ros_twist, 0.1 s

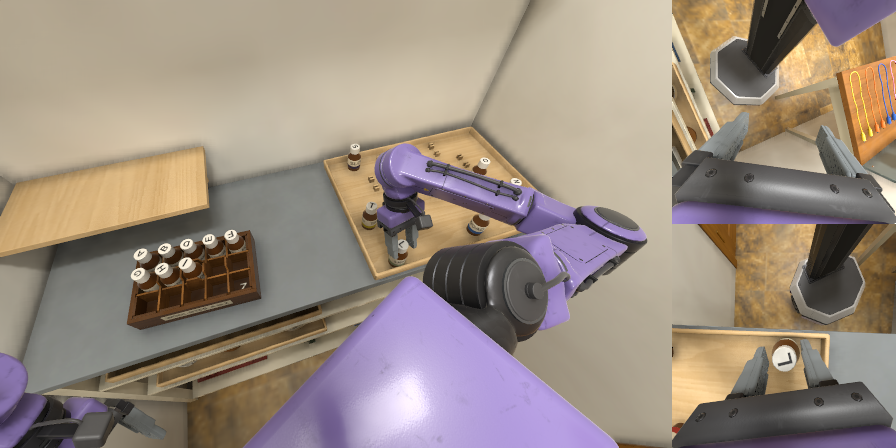R 223 -387 83, -34 8 -94, 23 97 0, 46. L 239 200 165, -50 1 -86, -54 77 32, 94. Base. Head -44 55. Camera 102 -50 641, 41 -40 -82, -69 -72 0

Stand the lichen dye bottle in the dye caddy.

right_twist: {linear: {x: -0.001, y: -0.001, z: 0.006}, angular: {x: 0.00, y: 0.00, z: 0.00}}
right_gripper: {position: 0.007}
left_twist: {linear: {x: 0.000, y: 0.000, z: 0.000}, angular: {x: 0.00, y: 0.00, z: 0.00}}
left_gripper: {position: 0.094}
cmd_vel: {linear: {x: 0.000, y: 0.000}, angular: {z: 0.00}}
head: {pan: 0.00, tilt: 0.00}
